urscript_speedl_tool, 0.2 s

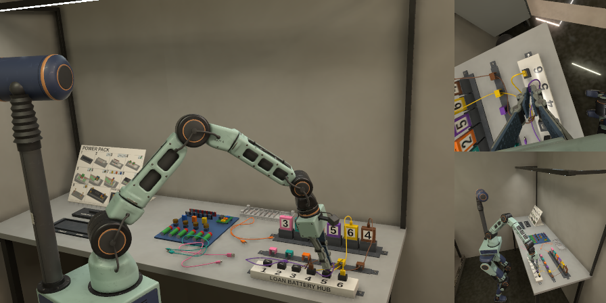R 266 708 1266, 28 96 8, -48 21 -85, 6. Base. Camera 1644, -2 26 97, 100 6 0

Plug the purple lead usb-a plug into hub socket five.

speedl(in_tool([0.013, -0.003, 0.010, -0.05, 0.17, -0.07]), a=5)
rq_move(255)
set_base([0.000, 0.000, 0.00])
